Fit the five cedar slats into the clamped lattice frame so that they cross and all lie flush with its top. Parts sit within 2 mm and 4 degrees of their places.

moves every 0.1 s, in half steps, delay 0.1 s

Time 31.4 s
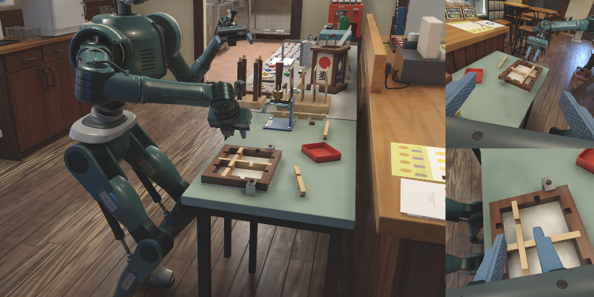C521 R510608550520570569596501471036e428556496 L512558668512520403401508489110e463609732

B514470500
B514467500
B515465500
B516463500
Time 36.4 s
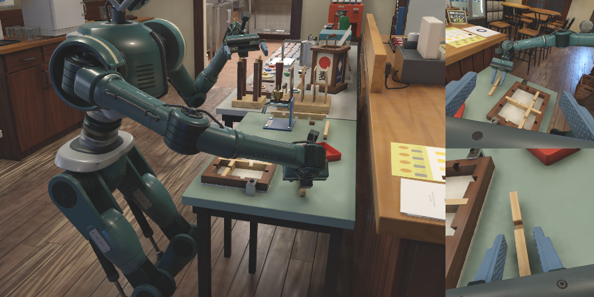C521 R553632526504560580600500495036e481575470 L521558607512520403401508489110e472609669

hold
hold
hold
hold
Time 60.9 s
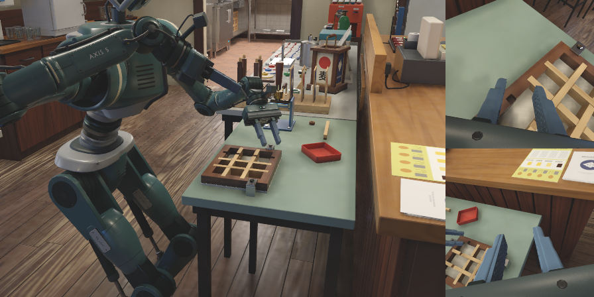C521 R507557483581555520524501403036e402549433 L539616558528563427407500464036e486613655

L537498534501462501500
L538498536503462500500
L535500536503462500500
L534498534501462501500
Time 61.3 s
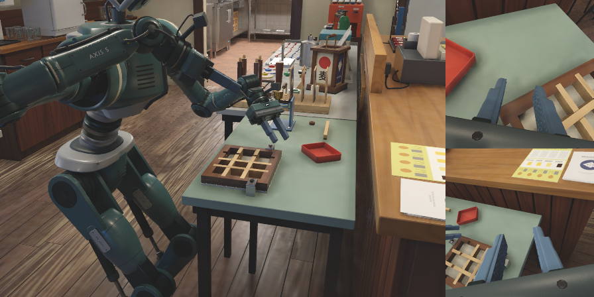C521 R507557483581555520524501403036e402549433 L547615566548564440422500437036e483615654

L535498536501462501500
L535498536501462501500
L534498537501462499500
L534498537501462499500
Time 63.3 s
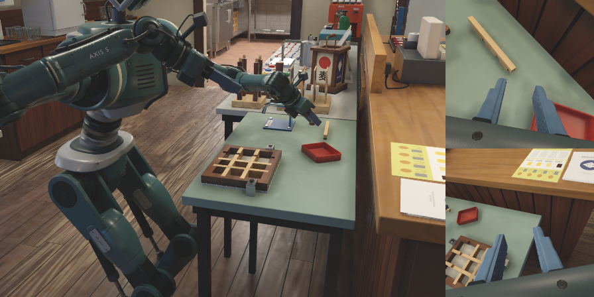C521 R507557483581555520524500403036e402549433 L581614605564568536549500413036e511588651

L527498535499462501500e525474477
L525498537500462500500e524472476
L524498535499462501500e522472474
L524498535499464501500e522472474
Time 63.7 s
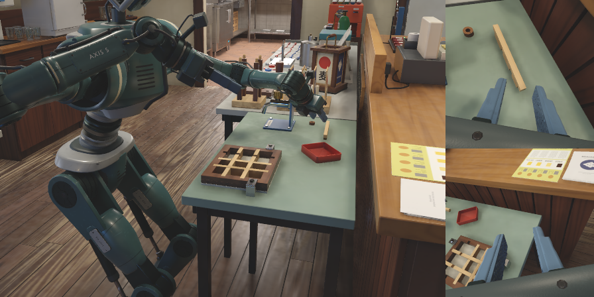C521 R507557483581554520524500403036e402549433 L586614612552569550569500427036e515584647

L525500537499462501500e523472471
L525502537500462500500e520470471
L525504537500462500500e520470466
L524510538499466501500e517476465
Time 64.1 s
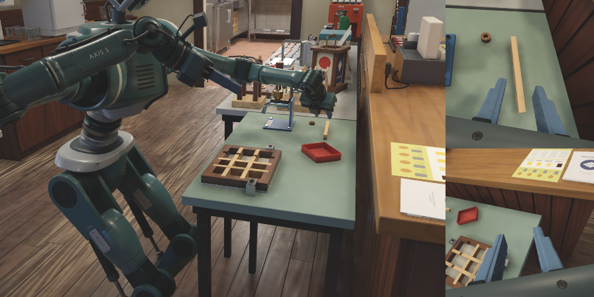C521 R507557483581555520524501403036e402549433 L591614620536570562586500449036e520578641

L522518539497470500500e514482468
L518522535499478499500e511484476
L512520525500488500500
L506514513500494500500
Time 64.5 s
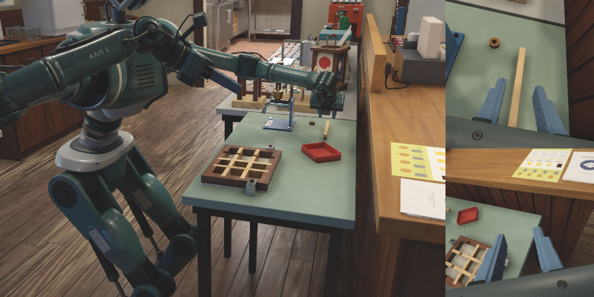C521 R507557483581555520524500403036e402549433 L596617628521571567595500470036e523574634

L501508504
hold
hold
hold
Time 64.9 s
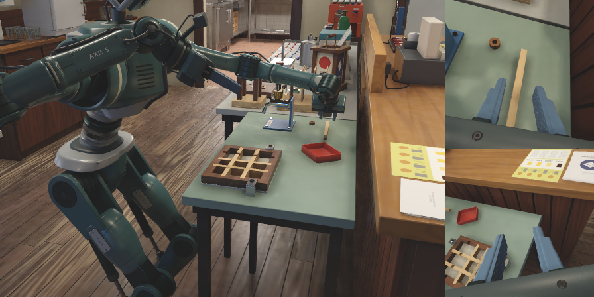C521 R507557483581555520524501403036e402549433 L596619629520571568596500472036e523574633

L501510504
L504520507e500496500
L504534510e500500497
L504540510e499504496
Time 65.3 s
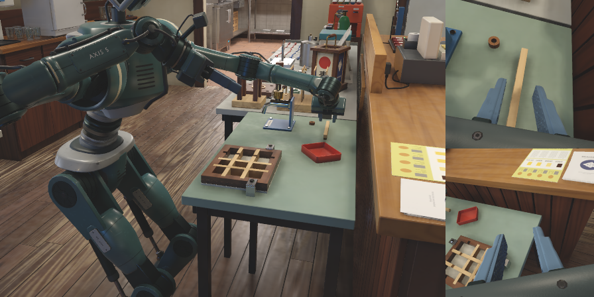C521 R507557483581555520524501403036e402549433 L597622630520571568596500472036e523574633

L501542507500502500500e502502496
L503534503
L501522501
L499514499
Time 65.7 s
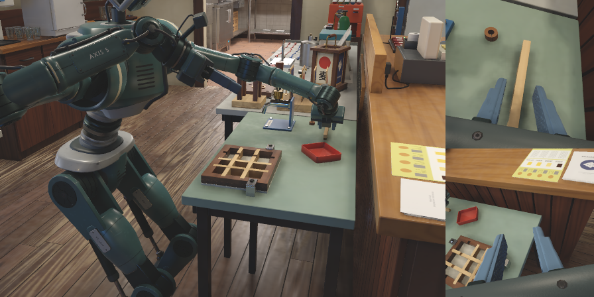C521 R507557483581555520524501403036e402549433 L597630632520571568596500471036e523574632

L500506500
hold
L500500500
L499500499500500500464
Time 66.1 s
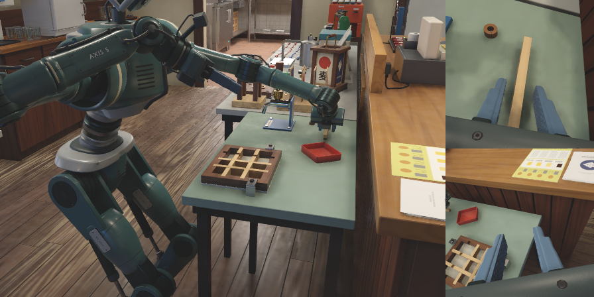C521 R507557483581555520524500403036e402549433 L597631632520571568596500471036e523575631

hold
hold
hold
hold
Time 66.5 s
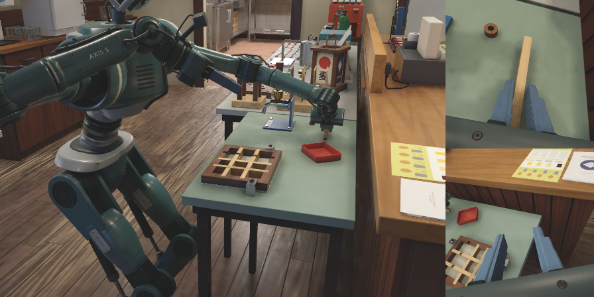C521 R507557483581555520524500403036e402549433 L597631631520571568596500471013e523575631

hold
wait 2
L500490500
L500478500
L500456500
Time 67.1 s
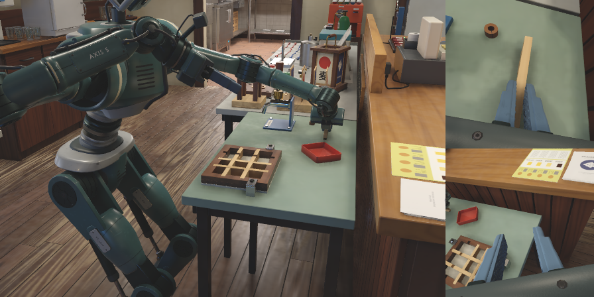C521 R507557483581555520524501403036e402549433 L597630631520571568596500471011e523575632

L499440496500502500500
L485432484500510500500e498462540
L466440469500520500500e493462555
L450462457500530500500e487474560
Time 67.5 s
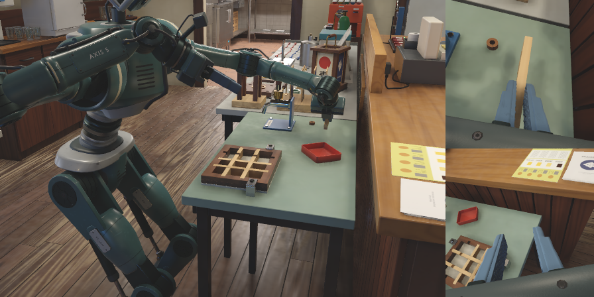C521 R507557483581555520524501403036e402549433 L596619630523571567595500468011e523569637

L441484448500536500500e485488552
L437496443501538501500e485484543
L437500443500538503500e490482531
L436502442500538503500
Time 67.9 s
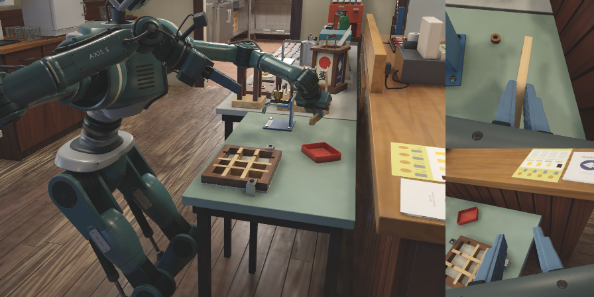C521 R507557483581554520524500403036e402549433 L585614620539570560584500446011e520565648

L436502442499538501500
L436502442500538500500
L438502441500538500500
L438500441500538500500
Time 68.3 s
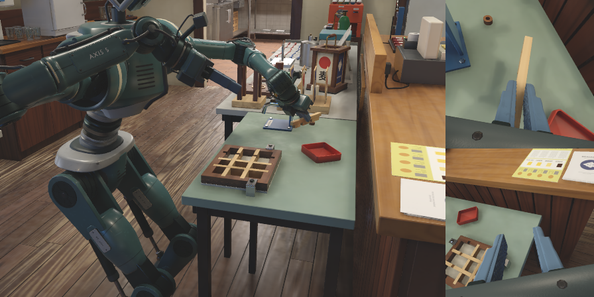C521 R507557483581555520524501403036e402549433 L571614608553571547566500425011e518564653

L435500440499538501500
L435500440499538501500
L436500439501538501500e506496492
L438500441501538501500
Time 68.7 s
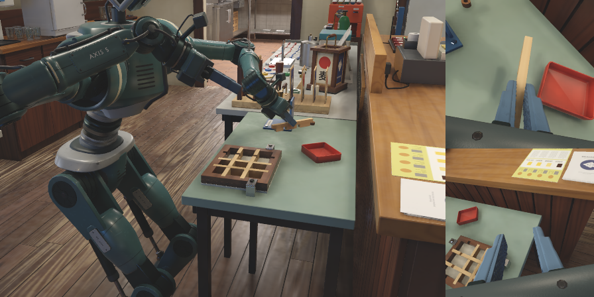C521 R507557483581555520524501403036e402549433 L557614595564571530543500410011e518564653

L435500440500538500500
L433502439499538501500
L433500439500538500500
L433500439500538500500
